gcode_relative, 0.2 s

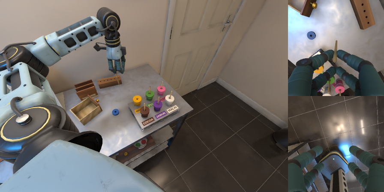R 479 -449 976, 0 -1 -100, -64 -77 1, 48, tips 19 -32 131, 19 32 132, -19 32 131, -19 -32 131. L 425 426 1060, 1 1 -100, 89 45 1, 2, tips 19 8 131, 19 -10 132, -19 -6 130, -19 6 130. Base. Head 36 50. Camera 116 45 1421, 52 38 -77, 59 -81 0

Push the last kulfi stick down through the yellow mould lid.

T1 G91 G1 X0.1 Y-0.4 Z-0.2 A0.0 B0.0 C0.0 S48.4
T2 G91 G1 X-3.9 Y-43.5 Z8.5 A0.0 B0.0 C0.0 S0.0
